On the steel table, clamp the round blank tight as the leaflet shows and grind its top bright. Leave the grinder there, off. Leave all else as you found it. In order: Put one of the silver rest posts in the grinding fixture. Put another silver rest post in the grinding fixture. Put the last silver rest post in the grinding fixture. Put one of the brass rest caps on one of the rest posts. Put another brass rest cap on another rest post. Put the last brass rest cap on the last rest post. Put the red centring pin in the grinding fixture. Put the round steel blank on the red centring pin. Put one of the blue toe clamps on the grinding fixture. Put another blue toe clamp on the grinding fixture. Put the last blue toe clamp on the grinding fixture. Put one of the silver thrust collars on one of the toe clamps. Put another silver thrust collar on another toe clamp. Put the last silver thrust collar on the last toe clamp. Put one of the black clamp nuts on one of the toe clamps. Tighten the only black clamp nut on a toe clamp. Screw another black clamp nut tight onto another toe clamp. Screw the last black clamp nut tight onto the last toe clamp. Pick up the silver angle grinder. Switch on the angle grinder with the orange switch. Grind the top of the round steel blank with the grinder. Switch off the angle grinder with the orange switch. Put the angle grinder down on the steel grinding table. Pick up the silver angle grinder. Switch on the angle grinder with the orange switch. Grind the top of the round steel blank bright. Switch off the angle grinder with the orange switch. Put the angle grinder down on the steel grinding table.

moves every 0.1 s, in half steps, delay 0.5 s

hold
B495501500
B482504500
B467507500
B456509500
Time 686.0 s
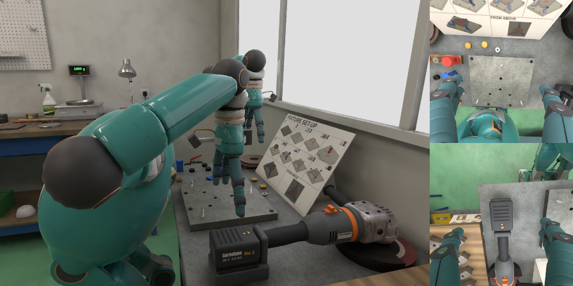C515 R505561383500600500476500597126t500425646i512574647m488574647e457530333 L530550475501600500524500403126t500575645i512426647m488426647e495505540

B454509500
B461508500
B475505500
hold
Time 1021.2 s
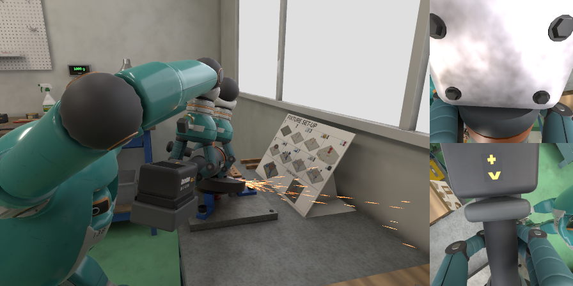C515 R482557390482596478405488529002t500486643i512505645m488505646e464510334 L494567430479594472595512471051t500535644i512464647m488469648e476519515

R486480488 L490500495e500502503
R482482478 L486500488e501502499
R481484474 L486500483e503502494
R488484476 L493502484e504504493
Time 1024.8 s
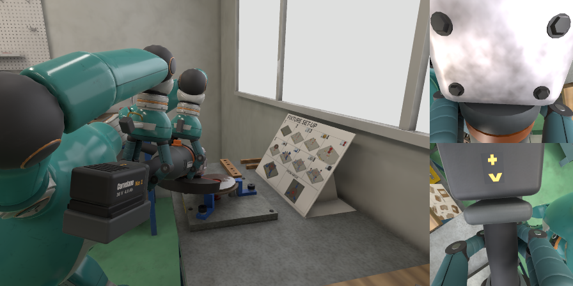C515 R460553377486598483405491529001t500486643i512505644m488505646e449510316 L472562418482595475595510470052t500536644i512464647m488469648e475510506

hold
hold
hold
hold
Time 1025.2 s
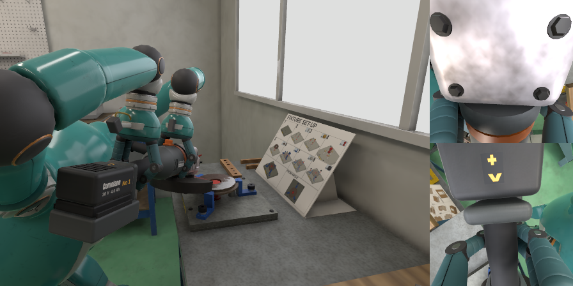C515 R457553377486598483405491529001t500486643i512505644m488505646e447509316 L469562418482595475595510470052t500536644i512464647m488470648e474509507

hold
hold
hold
hold
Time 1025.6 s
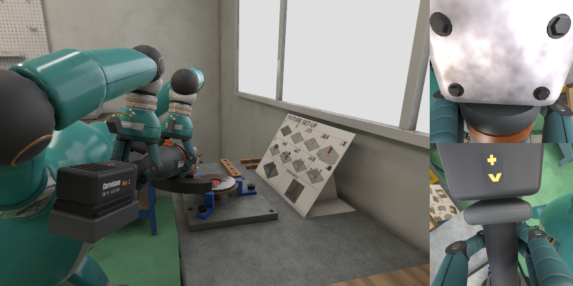C515 R456553377486598483405491529001t500486643i512505644m488505646e447509316 L468562418482595475595510470052t500536644i512464647m488470648e474509507

R478488515498504504500 L484494526497502503500
R462490533496504507500 L469500540496504507500
R471494528 L475506535
R487498510497502503500 L491508520496502504500
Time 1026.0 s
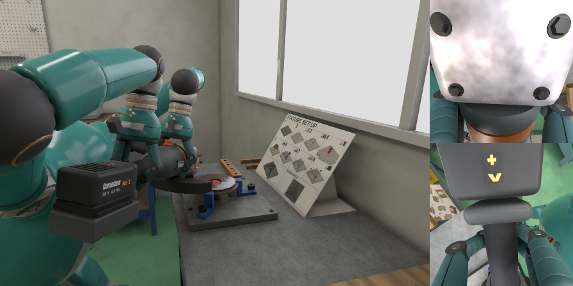C515 R456553377486598483405491529001t500486643i512505644m488505646e447509316 L468562418482595475595510470052t500536644i512464647m488470648e474509507

R499498499494502506500 L500512506493500507500
R500496500490502507500e511492517 L500514506491500508500
R497490511493502504500 L497508517
R492486518497502503500 L497506523496502501500e494510522
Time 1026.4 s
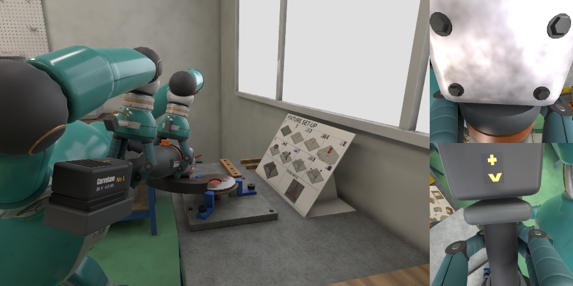C515 R452553381483597481405489530001t500486643i512505644m488505646e449507319 L464563422479594474594512469052t500536644i512464647m488470648e473510511

R494486517 L498506521e492508524
R497486514 L501506518e494510522
R497486514 L501506518e495512521
R497486514 L502506520e497516523
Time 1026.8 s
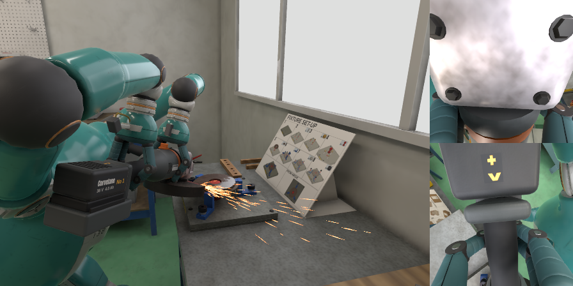C515 R451555383479595476406487531002t500486643i512505645m488505646e452506323 L463566423476592470594515469051t500535644i512464646m488469648e473514515

R497486514 L504506518e495512521
R498486513 L502506517e495512521
R500486511 L504506516e495512518
R500486511 L505506517e495514521
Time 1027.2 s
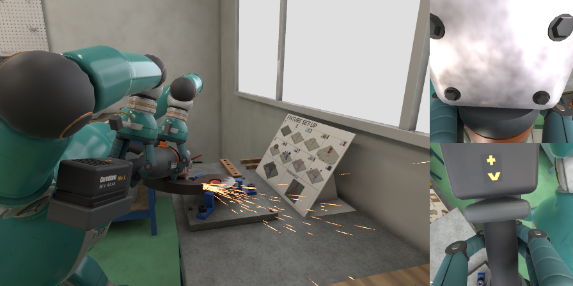C515 R450555386479595476406486531001t500486643i512505645m488505646e454505326 L462566426476592470594514470051t500535644i512464646m488469648e472513518

R501486513 L505506517e497516520
R501486510 L504504516e497514517
R500486506 Le497510514
L503506506
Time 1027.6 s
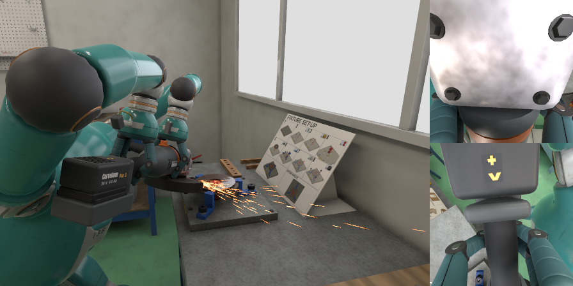C515 R450555389479595476406486531001t500486643i512505645m488505646e455504328 L462566430476592470594514470051t500535644i512464646m488469648e470514521

hold
hold
hold
hold
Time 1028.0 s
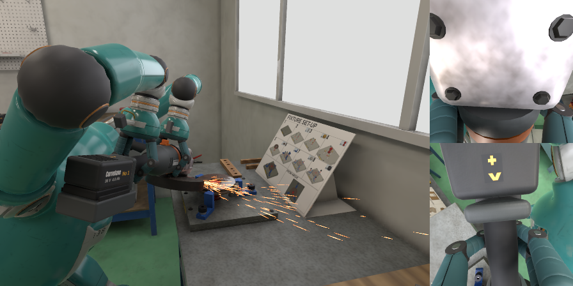C515 R451555391478595476406486531001t500486643i512505645m488505646e456503331 L462566432476592470594514470051t500535644i512464646m488469648e469515524

hold
hold
hold
hold
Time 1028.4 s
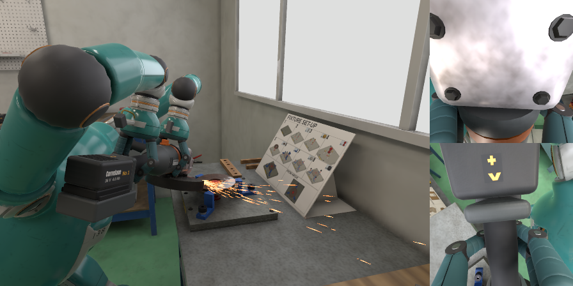C515 R450555391479595476406486531001t500486643i512505645m488505646e456503331 L462566432476592470594514470051t500535644i512464646m488469648e469515524

hold
hold
hold
hold
